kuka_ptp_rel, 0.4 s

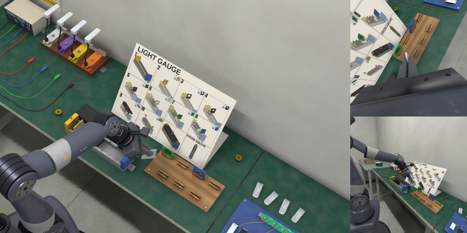R joints -16 0 102 -31 52 54, 466 21 134, 56 -26 -79, -42 -91 0, 3. Torso joints 309. Base. Camera -32 -671 1536, 38 45 -81, 84 -54 9

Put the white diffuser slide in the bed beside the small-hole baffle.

PTP_REL {A1 -6.08, A2 -5.61, A3 4.75, A4 5.79, A5 -3.73, A6 -11.89}
GRIP(0.0)
